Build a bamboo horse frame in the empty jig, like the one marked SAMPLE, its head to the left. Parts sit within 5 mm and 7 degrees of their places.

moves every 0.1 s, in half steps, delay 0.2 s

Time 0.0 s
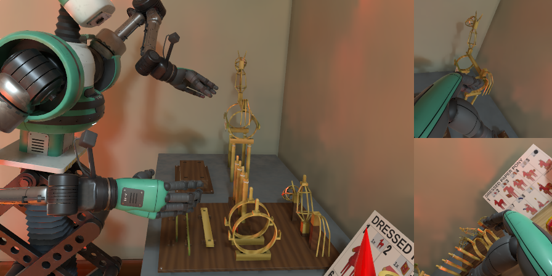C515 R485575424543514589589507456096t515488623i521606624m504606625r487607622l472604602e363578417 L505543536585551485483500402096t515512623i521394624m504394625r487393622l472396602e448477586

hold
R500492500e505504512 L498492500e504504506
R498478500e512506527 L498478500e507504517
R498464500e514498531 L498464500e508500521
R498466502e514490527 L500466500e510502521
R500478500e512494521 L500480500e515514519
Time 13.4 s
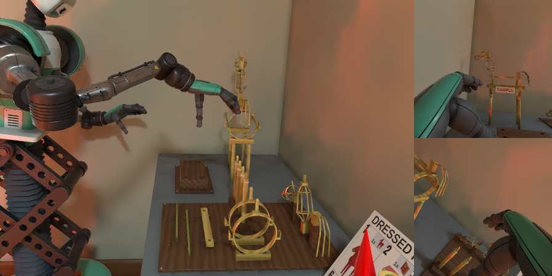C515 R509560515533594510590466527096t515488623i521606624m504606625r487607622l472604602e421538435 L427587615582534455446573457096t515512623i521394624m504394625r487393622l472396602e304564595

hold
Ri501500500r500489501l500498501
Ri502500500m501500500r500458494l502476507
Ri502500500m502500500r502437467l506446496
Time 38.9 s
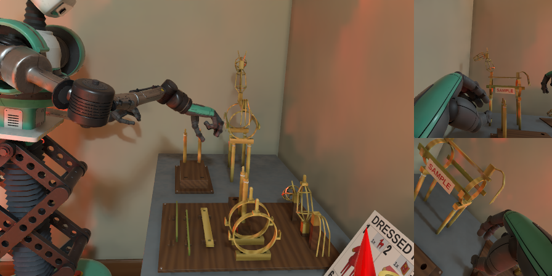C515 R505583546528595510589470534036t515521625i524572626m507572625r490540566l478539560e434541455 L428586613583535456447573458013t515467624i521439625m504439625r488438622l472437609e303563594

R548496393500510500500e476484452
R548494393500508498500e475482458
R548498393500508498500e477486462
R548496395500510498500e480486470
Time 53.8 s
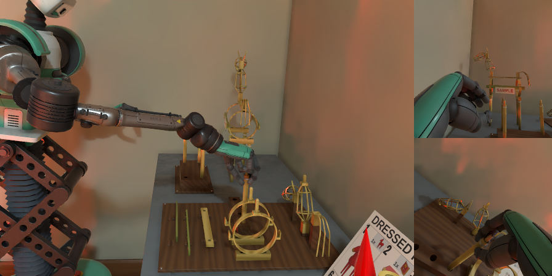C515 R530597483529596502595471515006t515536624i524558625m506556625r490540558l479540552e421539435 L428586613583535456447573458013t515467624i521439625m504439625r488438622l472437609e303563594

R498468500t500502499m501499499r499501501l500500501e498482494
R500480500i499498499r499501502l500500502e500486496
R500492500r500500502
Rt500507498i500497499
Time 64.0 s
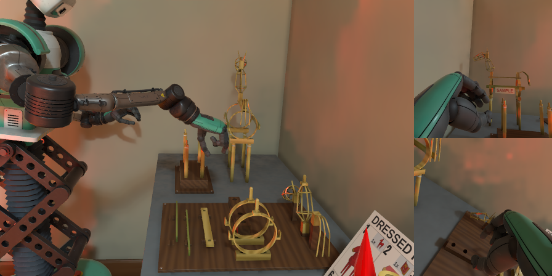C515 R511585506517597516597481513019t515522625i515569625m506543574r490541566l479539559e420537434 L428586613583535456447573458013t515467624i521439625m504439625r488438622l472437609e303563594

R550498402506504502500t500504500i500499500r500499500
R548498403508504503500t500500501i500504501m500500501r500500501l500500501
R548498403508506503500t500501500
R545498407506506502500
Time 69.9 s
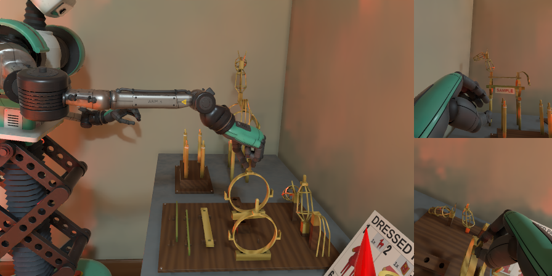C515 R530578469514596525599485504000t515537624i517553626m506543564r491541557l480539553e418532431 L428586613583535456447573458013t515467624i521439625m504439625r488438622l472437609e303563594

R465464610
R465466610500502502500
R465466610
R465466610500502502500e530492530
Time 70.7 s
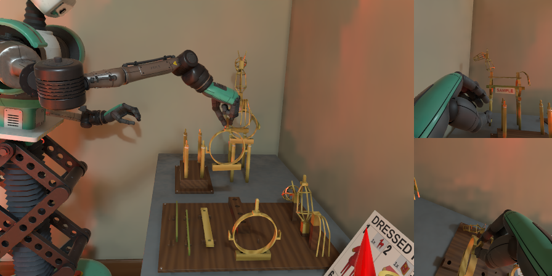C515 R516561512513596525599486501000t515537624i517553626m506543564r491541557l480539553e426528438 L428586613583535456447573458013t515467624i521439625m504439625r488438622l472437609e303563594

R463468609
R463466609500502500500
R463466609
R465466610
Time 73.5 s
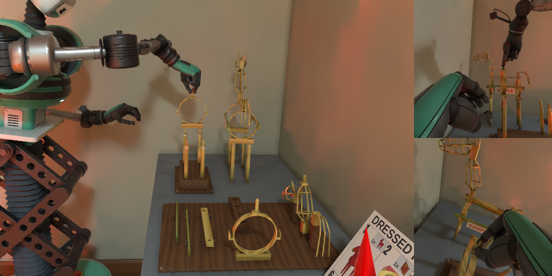C515 R487553603513596524599488496000t515537624i517553626m506543564r491541557l480539553e441513507 L428586613583535456447573458013t515467624i521439625m504439625r488438622l472437609e303563594

hold
hold
hold
R502500498
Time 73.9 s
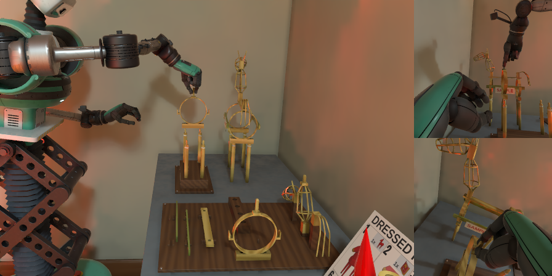C515 R488553602513596524599488495000t515537624i517553626m506543564r491541557l480539553e441513507 L428586613583535456447573458013t515467624i521439625m504439625r488438622l472437609e303563594

hold
R502502498
hold
hold
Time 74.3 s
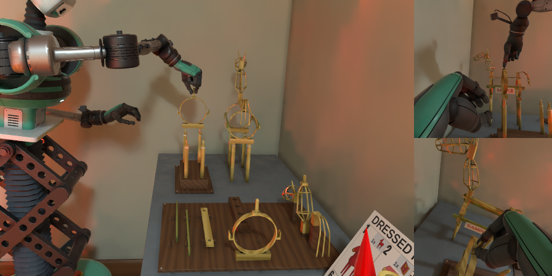C515 R488553602513596524599488495000t515537624i517553626m506543564r491541557l480539553e441513506 L428586613583535456447573458013t515467624i521439625m504439625r488438622l472437609e303563594

hold
R498502500
R498506500
R500514500
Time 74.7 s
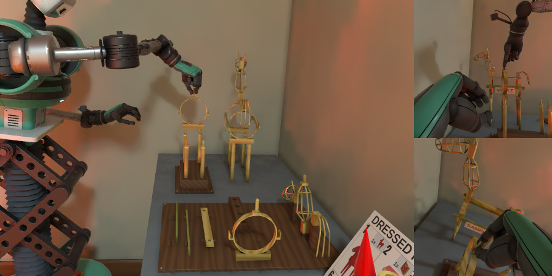C515 R488553602513596524599488495000t515537624i517553626m506543564r491541557l480539553e441513506 L428586613583535456447573458013t515467624i521439625m504439625r488438622l472437609e303563594

R500518500
R500520498
R500518498
R500512498
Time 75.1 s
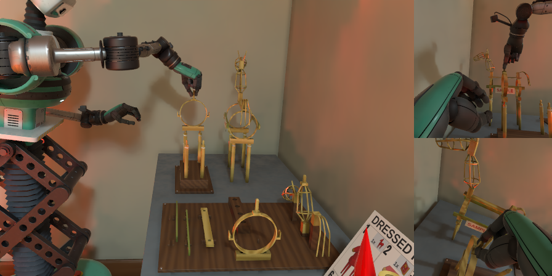C515 R488556602513596524599488495000t515537624i517553626m506543564r491541557l480539553e441514506 L428586613583535456447573458013t515467624i521439625m504439625r488438622l472437609e303563594

hold
hold
Rt501506498i501494498l500499501
R500498500t499500500i500499500l500500501
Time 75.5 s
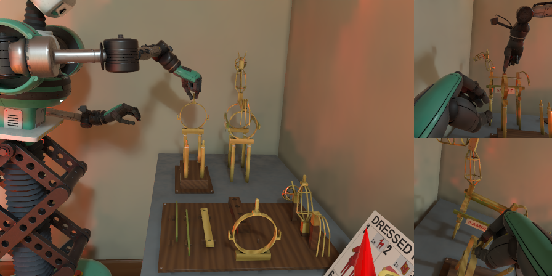C515 R488558601513596524599488495000t515537624i517553626m506543564r491541557l480539553e441516506 L428586613583535456447573458013t515467624i521439625m504439625r488438622l472437609e303563594

Rt500499500i500501500l500501500
R500496500t500498500i500501500l500501500
R500478498i500502500
R503460490t501498500i500503500e501478488
R511458461t501492500i499510499m500500504r500500503l500500502e507476458
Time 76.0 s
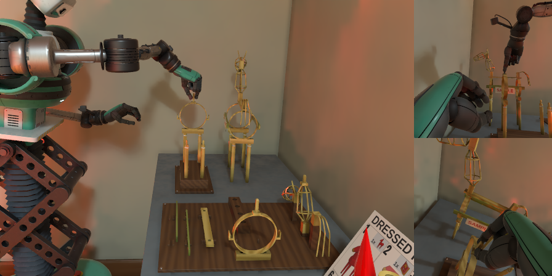C515 R488558601513596524599488495000t514534624i517555626m506543564r490541557l479539554e441516506 L428586613583535456447573458013t515467624i521439625m504439625r488438622l472437609e303563594

R519472431500498500500t500490500i498513499r500499504e513484431
R527494406t500493500r500499503e515498407
R530512396500498500500t500498500i499505500m500500506r500499505l500500502e512510401
R532524394e506518400
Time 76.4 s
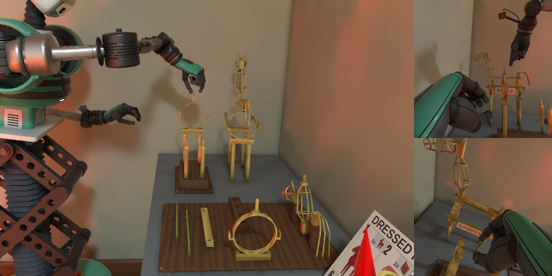C515 R491551592513596524599488496013t515526624i515566625m506543567r491540560l478539555e443512499 L428586613583535456447573458013t515467624i521439625m504439625r488438622l472437609e303563594

R532524394500498500500m500500505r499501503e498514400
R530526394r500500502l501500502e491514405
R530524394500498500500r500500502e483512404
R530524394e479514412
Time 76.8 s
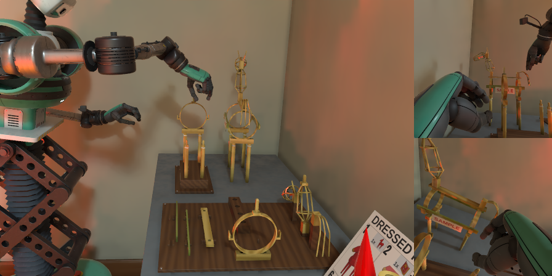C515 R498556570513596525599487497015t515525624i515569625m506543573r490540564l478539557e444514478 L428586613583535456447573458013t515467624i521439625m504439625r488438622l472437609e303563594

R533526392498498500500l500500501e475514416 L500500500
R533524392e470514419
R532524394500498498500e466512423
R530524394e462512427
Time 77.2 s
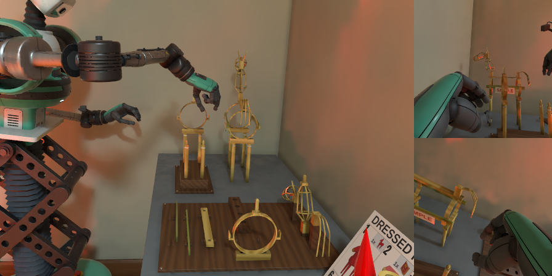C515 R504561548513596524599487498015t515525624i515569625m506543574r490540566l479539559e440517459 L428586613583535456447573458013t515467624i521439625m504439625r488438622l472437609e303563594

R531524392500498500500e461510435
R530524394e461508441
R530524394500498500500e460508447
R532524394e462508453
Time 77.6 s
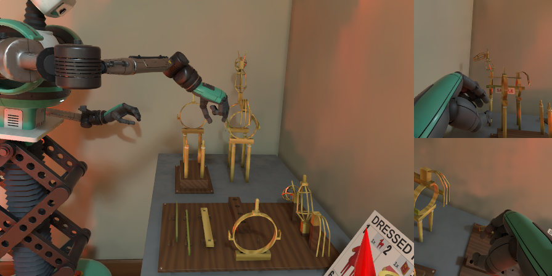C515 R510566527513596525599487499015t515525624i515569625m506543574r490540566l479539559e432520444 L428586613583535456447573458013t515467624i521439625m504439625r488438622l472437609e303563594

R533524392e463506459
R530524394500498500500
R530522394500498498500
R530524394
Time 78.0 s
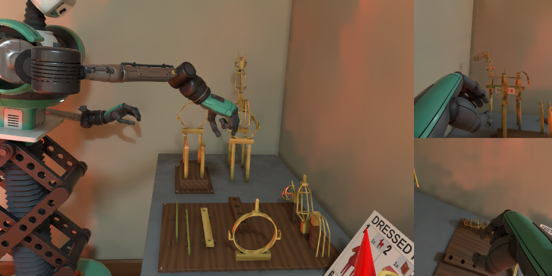C515 R517571505513596525599487500015t515525624i515569625m506543574r490540566l479539559e424521435 L428586613583535456447573458013t515467624i521439625m504439625r488438622l472437609e303563594

R531524392498498498500
R530524394
R530524394e491502491
R530524394500498500500
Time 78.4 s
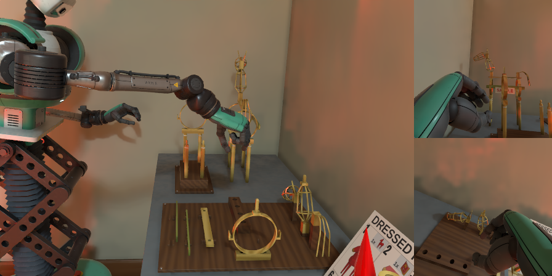C515 R523576483513596525599486502015t515525624i515569625m506543574r490540566l479539559e418523429 L428586613583535456447573458013t515467624i521439625m504439625r488438622l472437609e303563594

R530524394
R530530400500498498500
R527538408
R522552427
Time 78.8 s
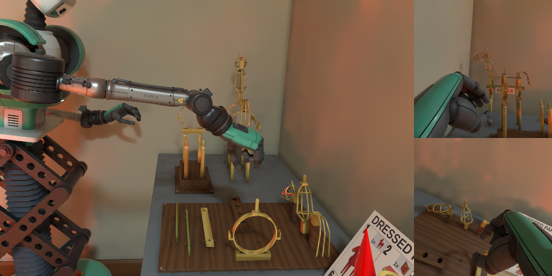C515 R529581461513596525599486503015t515525624i515569625m506543574r490540566l479539559e417525428 L428586613583535456447573458013t515467624i521439625m504439625r488438622l472437609e303563594

R514562449
R508564475
R503556488
R500534498
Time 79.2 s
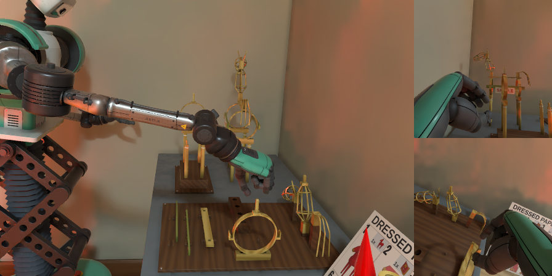C515 R533593448513596525599486504015t515525624i515569625m506543574r490540566l479539559e420531432 L428586613583535456447573458013t515467624i521439625m504439625r488438622l472437609e303563594

hold
hold
hold
hold
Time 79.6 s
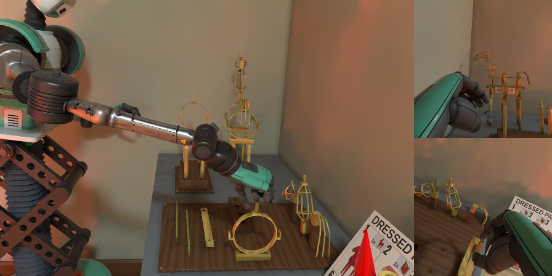C515 R533598447513596525599485504015t515525624i515569625m506543574r490540566l479539559e422535434 L428586613583535456447573458013t515467624i521439625m504439625r488438622l472437609e303563594

hold
Rt500505500i500495500
hold
Ri500495500
Rt500504500i500495500
Ri501495500
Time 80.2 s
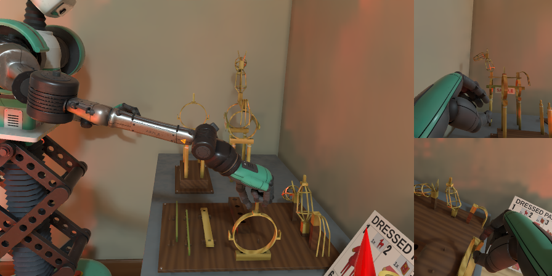C515 R533598447513596525599485504009t515530624i515565626m506543574r490540566l479539559e421535434 L428586613583535456447573458013t515467624i521439625m504439625r488438622l472437609e303563594

Rt500504500i501494500
Rt500504500i501494500
Rt500504500i500494500
Rt500504500i501494500
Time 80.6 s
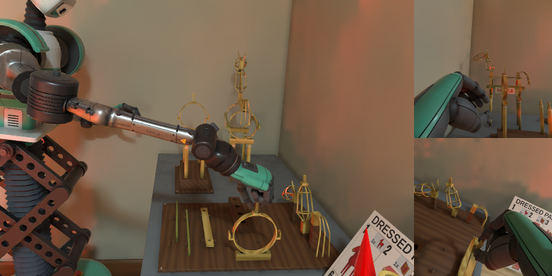C515 R533598447513596525599485503002t515534624i516559626m506543574r490540566l479539559e421535434 L428586613583535456447573458013t515467624i521439625m504439625r488438622l472437609e303563594

Rt500504500i500496500
Rt500503499i501495498
Rt500507497i501491496m500500498r500501498l500500499
Rt501511496i502487495m500500497r500500497l501500497
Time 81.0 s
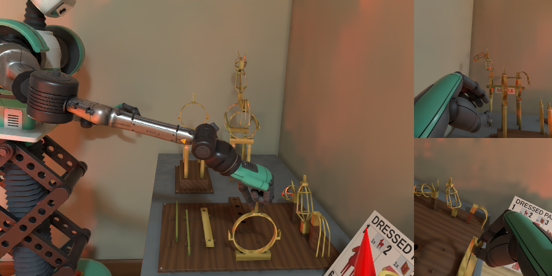C515 R533598447513596525599485503000t515536625i516555627m506543574r490540566l479539559e421535434 L428586613583535456447573458013t515467624i521439625m504439625r488438622l472437609e303563594

Ri502489496m500500497
R500490500t501511496i502489496m500500497r500500497l501501497
R500476500m500500497r500500497
R500466500m500500497r500500497l500500498
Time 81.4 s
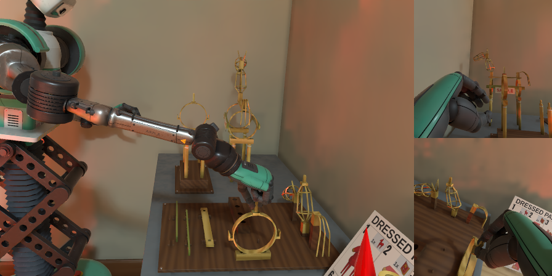C515 R533598447513596525599485503000t515537624i516554626m506543571r490540563l479539557e421535434 L428586613583535456447573458013t515467624i521439625m504439625r488438622l472437609e303563594

R500462500m500500497r500500497l500500498e497478492
R500470500e498480494
Rm500500497r500501497l500501498
hold
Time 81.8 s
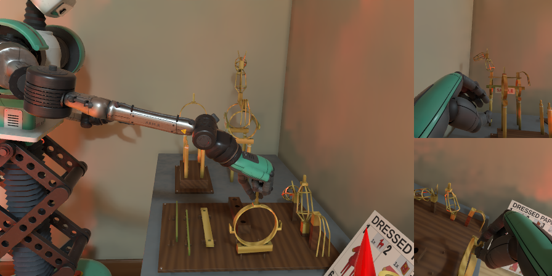C515 R533592447513596525599485503000t515537624i516554626m506543567r491540560l479540554e421532433 L428585613583535456447573458013t515467624i521439625m504439625r488438622l472437609e303563594

R500500500
Rt502511497m500501498r499501499l500501499
Rl501499501
Rl501499501
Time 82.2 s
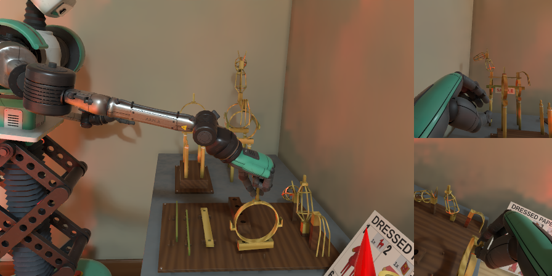C515 R533591447513596525599485503000t515537624i516554626m506543565r491541557l479541552e421531433 L428586613583535456447573458013t515467624i521439625m504439625r488438622l472437609e303563594

hold
Rl501499501
hold
hold
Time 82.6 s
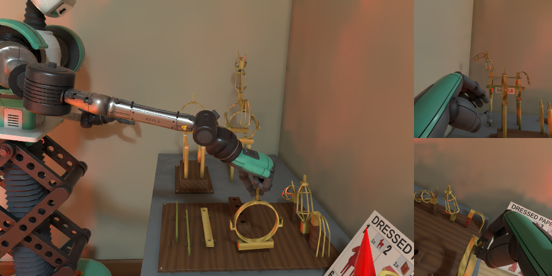C515 R533591447513596525599485503000t515537624i516554626m506544563r490542557l479540553e421531433 L428586613583535456447573458013t515467624i521439625m504439625r488438622l472437609e303563594

hold
hold
hold
hold
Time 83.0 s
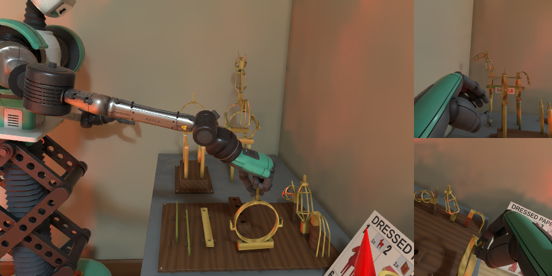C515 R533591447513596525599485503000t515537624i516554626m506544563r490542557l479539553e421531433 L428586613583535456447573458013t515467624i521439625m504439625r488438622l472437609e303563594

R492490521
R484480545
R474470570
R467464586500500502500
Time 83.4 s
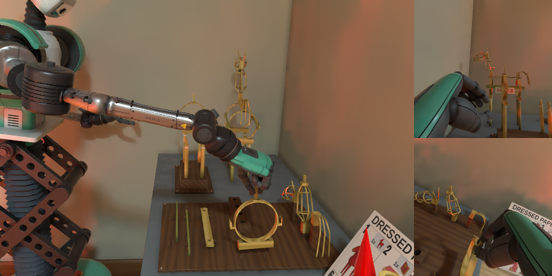C515 R533590450513596525599485504000t515537624i516554626m506544563r490542557l479539553e420530432 L428586613583535456447573458013t515467624i521439625m504439625r488438622l472437609e303563594

R464460598
R464458601
R464458605500500502500e500476498
R462458605
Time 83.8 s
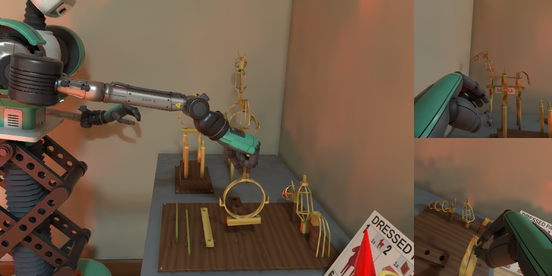C515 R526583468513596524599486504000t515537624i516554626m506544563r490542557l479539553e416525428 L428586613583535456447573458013t515467624i521439625m504439625r488438622l472437609e303563594

R462458605
R462458603500502502500
R464458603
R464458605e528484524
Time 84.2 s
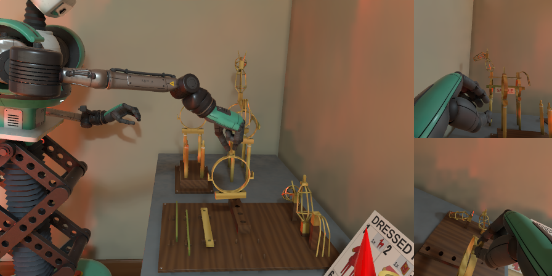C515 R518574489513596524599486503000t515537624i516554626m506544563r490542557l479539553e417522428 L428586613583535456447573458013t515467624i521439625m504439625r488438622l472437609e303563594

R462458605e530482528
R462458605500500502500e535484535
R462458605e539484543
R462460603e539482545
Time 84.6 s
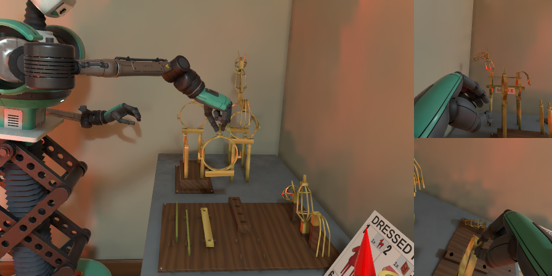C515 R511566510512596524599487502000t515537624i516554626m506544563r490542557l479539553e422519432 L428585613583535456447573458013t515467624i521439625m504439625r488438622l472437609e303563594

R464454603500500502500
R462460605
R462458605500500502500
R462460603e537474571
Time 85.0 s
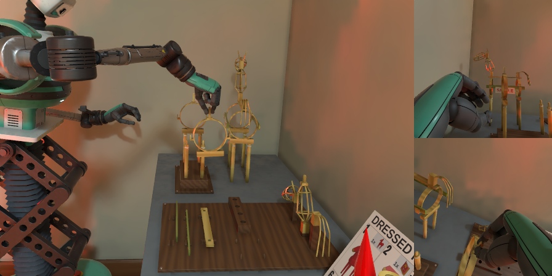C515 R503557531511597523599488502000t515537624i516554626m506544563r490542557l479539553e430515442 L428586613583535456447573458013t515467624i521439625m504439625r488438622l472437609e303563594

R464460599e532470575
R467464592500500502500e526472572
R475492568
R485518541
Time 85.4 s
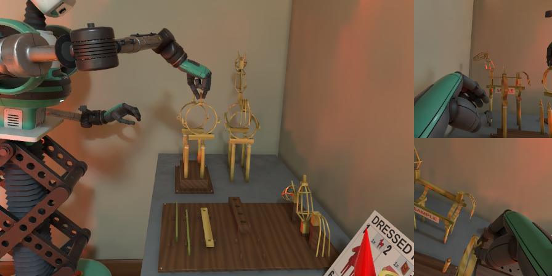C515 R495549552511597523599488502000t515537624i516554626m506544563r490542557l479539553e438510456 L428586613583535456447573458013t515467624i521439625m504439625r488438622l472437609e303563594

R495526516
R498516504
R500508500
R500506500
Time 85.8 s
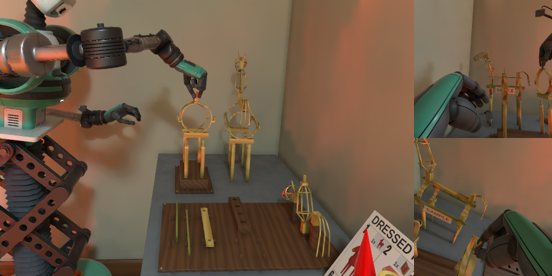C515 R493551560510597523599489502000t515537624i516554626m506544563r490542557l479539553e441510464 L428586613583535456447573458013t515467624i521439625m504439625r488438622l472437609e303563594

hold
hold
hold
R498502498498502502500
